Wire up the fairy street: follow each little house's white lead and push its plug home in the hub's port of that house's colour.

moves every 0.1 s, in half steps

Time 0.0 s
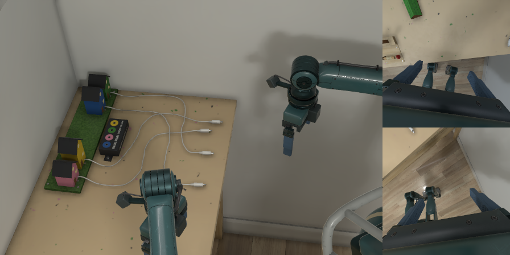C548 R549778489500600500550500587110e622729471 L470779414500600500550500587110e481735341

hold
B503498504
B509493513
B518486525
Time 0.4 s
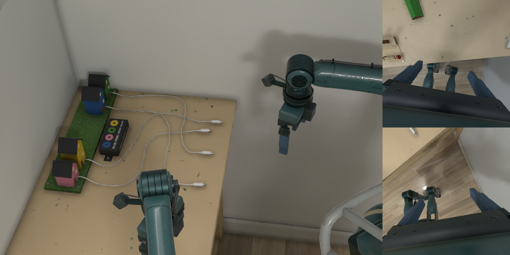C548 R545778490500600500548500588110e619729474 L468779414500600500548500588110e481735341

B527479536
B535474546
B540470553
B542469556
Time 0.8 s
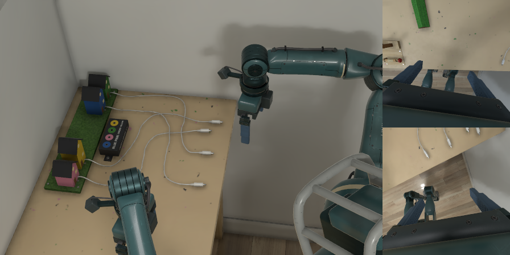C548 R518778502500600500535500594110e597729494 L452779415500600500535500594110e476735344

B542469556
B539472552
B535475546
B528479538
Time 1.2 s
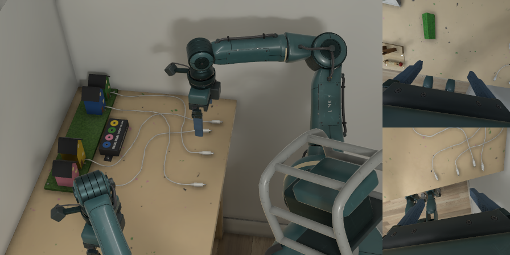C548 R488778509500600499520500598110e566729514 L436779414500600500520500598110e471735347

B520485527
B510492514
hold
hold
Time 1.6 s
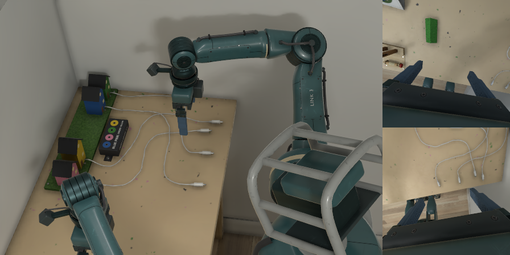C548 R481778510500600499516500599110e554729519 L433779413500600500517500599110e469735348

hold
hold
hold
hold
R505510486498504496460
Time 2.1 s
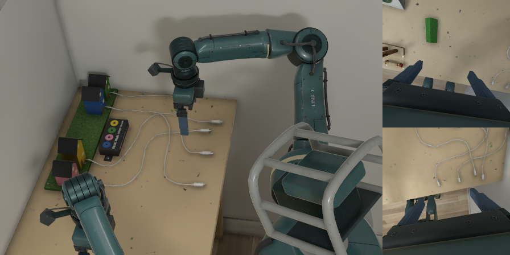C548 R481778510500600499517501599110e555729519 L433779413500600500517500599110e469735348

R510520473495510492460
R516534455491518487460
R521546438488524481461
R524558426484530475500
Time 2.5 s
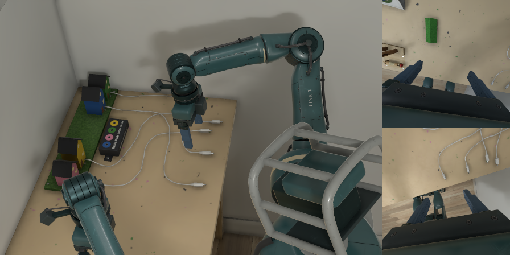C548 R485787499512599491532505595077e553728518 L433779413500600500517500599110e469735348

R527564422480534472500
R526566424478536470500
R524566428478538470500e463518511
R522568432478538470500e462532519
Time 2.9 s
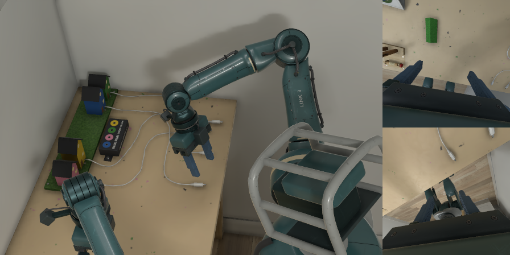C548 R491801482529591471558507581060e545729519 L433779413500600500517500599110e469735348

R522574434478536470500e462534519
R519582437480536472500e462546523
R517584445480536472500e463558529
R513578459484530477500e468558525
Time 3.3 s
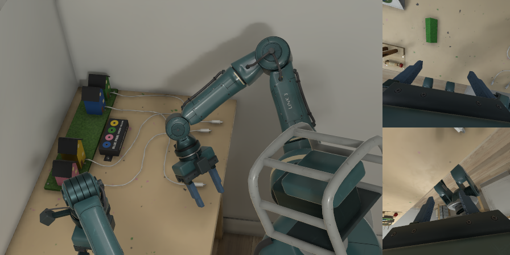C548 R495818470537578450578502563060e536739523 L433779413500600500517500599110e469735348

R508568473487522483500e478558524
R503552486493512491500e487546517
R500536496496506496500e489524507
R500520500
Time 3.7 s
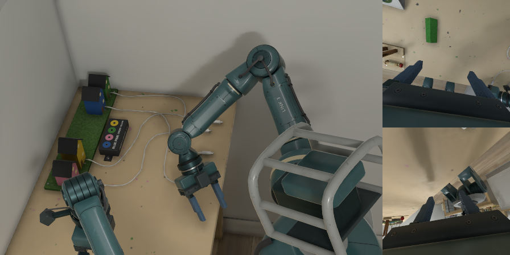C548 R496828467538573443583499556060e532748527 L433779413500600500517500599110e469735348

R500508500
hold
hold
R495494508500494500500
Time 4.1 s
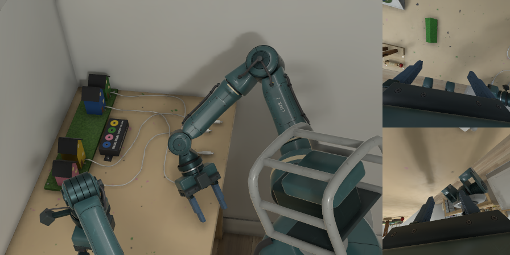C548 R496828467539573444583500556060e531748527 L433779413500600500517500599110e469735348

R491486515500486500500
R488478527500472500500
R485476539500462500500
R482478547500456500500
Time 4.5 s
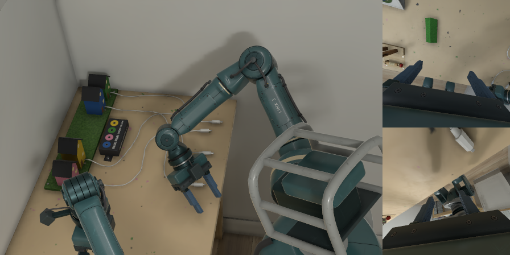C548 R493824474550573454568500573060e527746524 L433779413500600500517500599110e469735348

R482482551500452500500
R484488553500452500500
R484494553500452500500
R483500555500452500500
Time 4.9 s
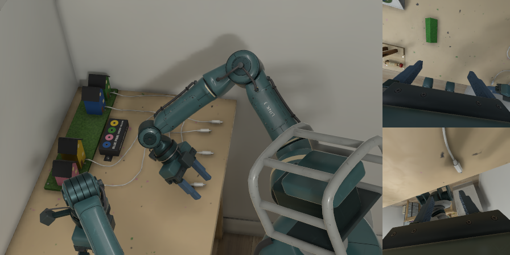C548 R489822486563573474538501593060e518745520 L433779413500600500517500599110e469735348

R483506555500452498500
R486514547502458500500
R489522537502468500500
R494522526500478500500
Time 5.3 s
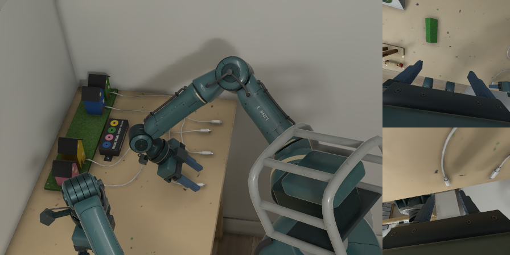C548 R486825495568573493511500599060e512747516 L433779413500600500517500599110e469735348

R497518514500488500500
R500512504
R500508500500498500500
hold
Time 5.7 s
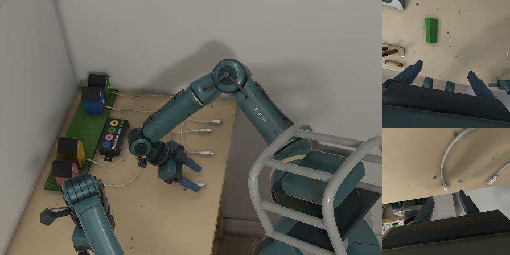C548 R486828496568573495506500600060e510748516 L433779413500600500517500599110e469735348

hold
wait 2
R500500500500500500466
R500504502
R500506502
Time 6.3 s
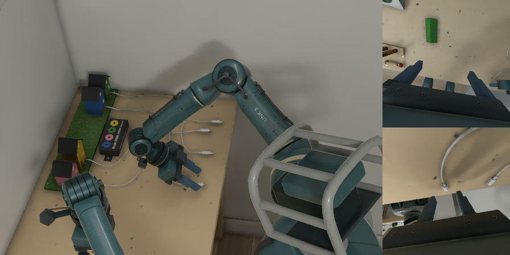C548 R486828496568573495506500600045e510748516 L433779413500600500517500599110e469735348

R502508502
R502510502
R502510502502500500500
R500508502
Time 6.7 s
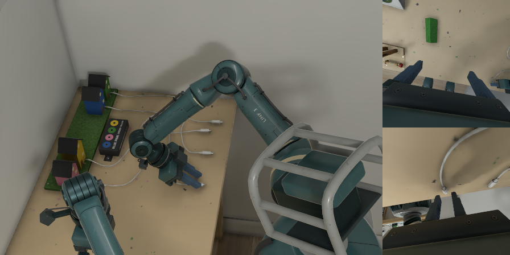C548 R486830497568573496506500600026e509749516 L433779413500600500517500599110e469735348

R500508502
R500510500
R500510500
R498508500
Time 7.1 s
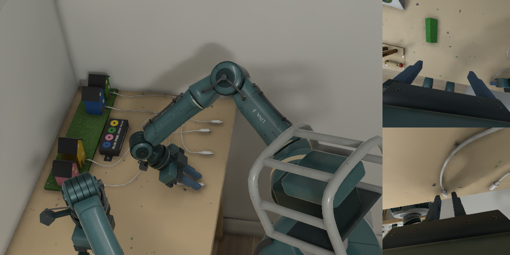C548 R486832497568573496506499600026e509750516 L433779413500600500517500599110e469735348

R498508500
R500510500
R500510500
R500508500
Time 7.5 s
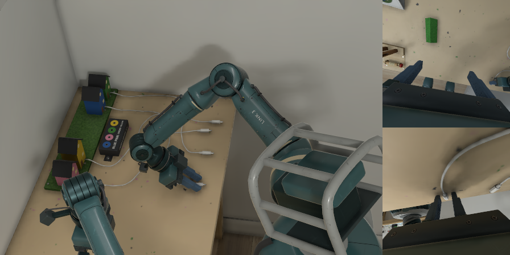C548 R486834497568573496506499600026e508751515 L433779413500600500517500599110e469735348

R500500500
hold
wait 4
R500500500500500500474
hold
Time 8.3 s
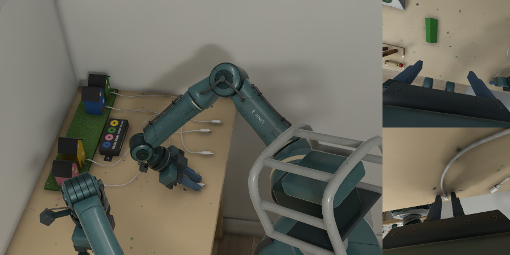C548 R486834497568573496506499600018e508751516 L433779413500600500517500599110e469735348

hold
hold
hold
hold
R498484502499500506500
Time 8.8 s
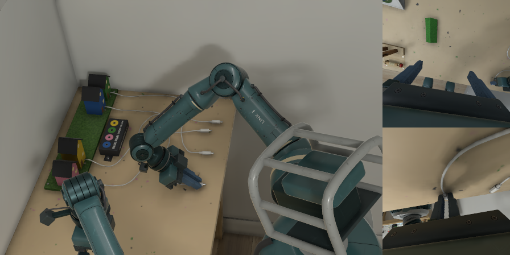C548 R486834497568573496506499600010e508751516 L433779413500600500517500599110e469735348

R492464505501500512500
R473446514502500524500
R452436524505502535500
R433438535506502543500
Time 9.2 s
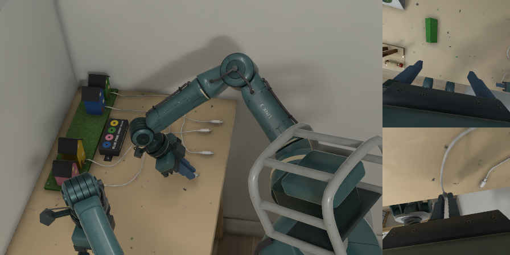C548 R480823500554584497507499600010e516744518 L433779413500600500517500599110e469735348

R422446542506502549500
R418454545506502553500
R420464545507504555500
R420472543507504555500
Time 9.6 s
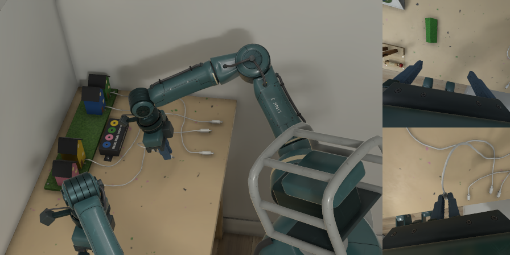C548 R463813509518598500510498599010e524741521 L433779413500600500517500599110e469735348

R420478541508502553500
R420484543508502553500
R422488544507504555500
R422494544507504555500
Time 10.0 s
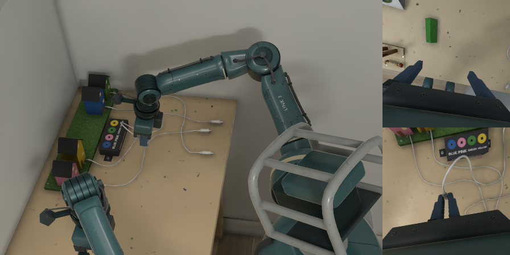C548 R445809518479598505513498599010e530744524 L433779413500600500517500599110e469735348

R418500545507502555500
R414510547507502555500
R414518547506502553500
R424528542506502547500
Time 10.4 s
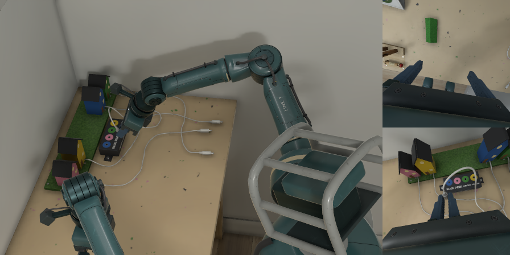C548 R427810528443581510516499599010e531749527 L433779413500600500517500599110e469735348

R439536533505502539500
R462538519504500524500
R481534510501500512500
R492522503
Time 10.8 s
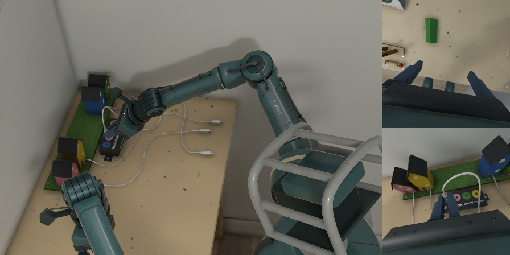C548 R418817533428568512517500599010e528754527 L433779413500600500517500599110e469735348

R498512500
hold
hold
hold
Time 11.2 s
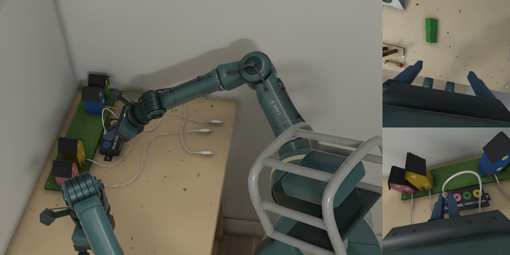C548 R418819533428568512517501599010e527754527 L433779413500600500517500599110e469735348

R494506498
R490512495
R492518495
R498520498
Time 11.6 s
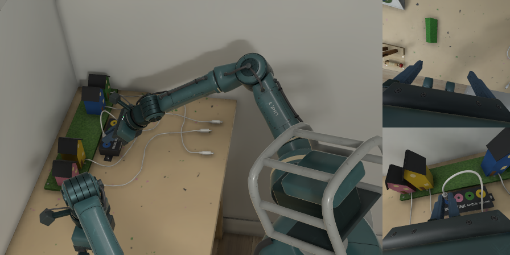C548 R416822532428568512517501599010e525754526 L433779413500600500517500599110e469735348

R500520500
R500518500
R500520500e490498495
R500524498500500500500e487496493
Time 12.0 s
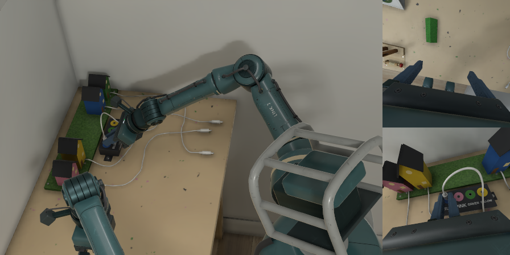C548 R416824532427567512517500599010e523755526 L433779413500600500517500599110e469735348

R500528500e488502495
R500534500
R500534500
R500524498
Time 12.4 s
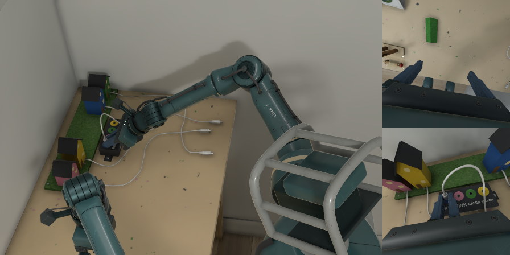C548 R416826532426566513517500599011e522755526 L433779413500600500517500599110e469735348

R502514498
R502504498
R500500498
R500498498
